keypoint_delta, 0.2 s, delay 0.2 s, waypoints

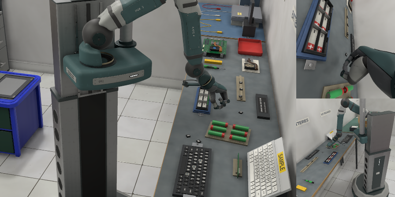R 352 879 1579, 28 90 -33, 77 0 64, 0, tips 18 40 106, 20 51 108, 7 44 72. Base. Camera 922, 2 47 88, 100 -4 0

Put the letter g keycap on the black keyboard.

R503500501495500497502500503t500500499i500499499m500500499 B500500500
